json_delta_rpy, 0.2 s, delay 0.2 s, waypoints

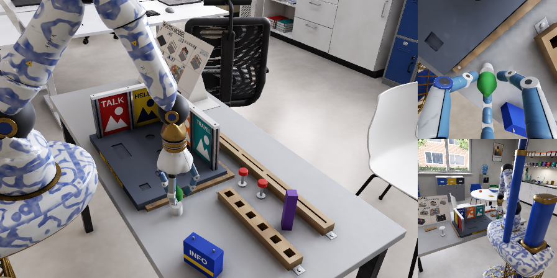R 391 -131 72, 0 0 -100, 35 -94 0, 40, tips 0 -28 146, 24 14 146, -24 14 146. Base. Camera 42 -822 735, 46 71 -54, 85 -53 2

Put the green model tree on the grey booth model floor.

{"arm": {"position": {"x": -0.7, "y": -0.1, "z": -2.5}, "rotation": {"roll": 0.0, "pitch": -0.2, "yaw": -0.5}, "grip": 0.13, "thumb": {"thumb_x": 0.0, "thumb_y": 4.0, "thumb_z": 0.0}, "index": {"index_x": -5.3, "index_y": -3.2, "index_z": 0.0}, "middle": {"middle_x": 5.7, "middle_y": -3.3, "middle_z": 0.0}}, "base": {"forward": -0.4, "left": -0.2, "turn_left": 0.0}}
